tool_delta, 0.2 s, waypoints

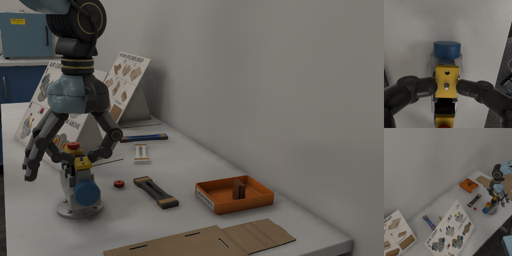R -218 270 730, -2 100 -1, -90 -3 -43, 24, tips 0 -26 158, 30 95 176, 0 21 160, -30 96 176. Base. Camera 399, 1 26 97, 100 -2 0

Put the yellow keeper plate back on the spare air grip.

R500500505500500500485t500506497m500491496r500500500 B500500500
